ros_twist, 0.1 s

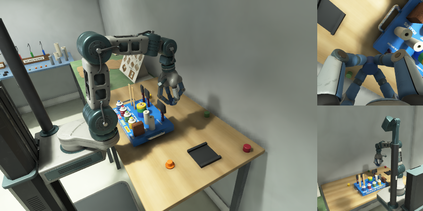R 524 -92 206, 7 -1 -100, 12 99 0, 25, tips 0 -23 155, 23 0 155, 0 22 156, -22 0 155. Base. Camera 132 -776 676, 35 77 -53, 88 -46 -8

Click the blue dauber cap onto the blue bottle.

twist: {linear: {x: -0.116, y: 0.211, z: 0.014}, angular: {x: 0.01, y: -0.01, z: 0.56}}
gripper: {position: 0.011}
thumb: {thumb_x: 0.000, thumb_y: 0.000, thumb_z: 0.000}
index: {index_x: 0.000, index_y: 0.000, index_z: 0.000}
middle: {middle_x: 0.000, middle_y: 0.000, middle_z: 0.000}
ring: {ring_x: 0.000, ring_y: 0.000, ring_z: 0.000}
cmd_vel: {linear: {x: 0.000, y: 0.000}, angular: {z: 0.00}}
